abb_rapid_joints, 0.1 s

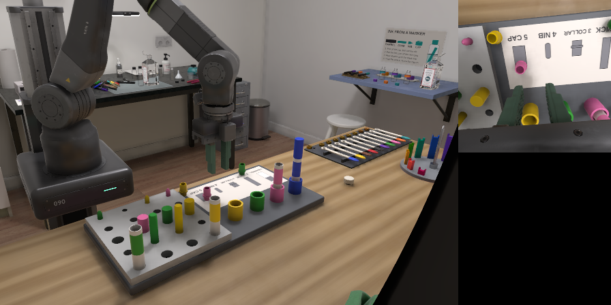R joints -43 33 98 0 49 40, 421 247 109, 0 0 -100, -5 100 0, 28. Torso joints 436. Camera 1061 -174 464, -75 53 -39, 57 82 1
MoveAbsJ [-42.9,32.7,97.9,0.1,49.2,39.7], vmax, fine, tool0;
g_MoveTo 28.3;
Set_torso [436.5];

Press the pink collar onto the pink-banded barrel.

MoveAbsJ [-42.1,33.3,102.9,0.0,43.7,38.9], vmax, fine, tool0;
